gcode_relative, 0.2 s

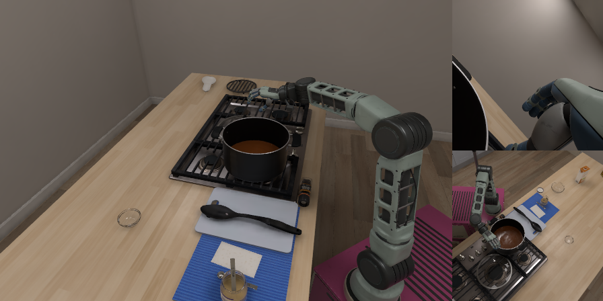R 375 -727 242, 36 -50 -79, 63 -50 60, 47, tips 12 8 105, 18 68 106, 3 68 106, -10 69 102, -23 70 92. Camera 984 215 823, -36 -72 -59, -89 46 -3

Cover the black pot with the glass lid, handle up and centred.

G91 G1 X-16.1 Y-35.9 Z-17.3 A1.7 B-2.2 C0.1 S37.2
M100 (thumb) 0.0 -0.7 0.0
M100 (index) 0.0 -2.8 0.0
M100 (middle) 0.0 -2.3 0.1
M100 (ring) 0.0 -3.8 0.0
M100 (little) 0.0 -3.5 0.2
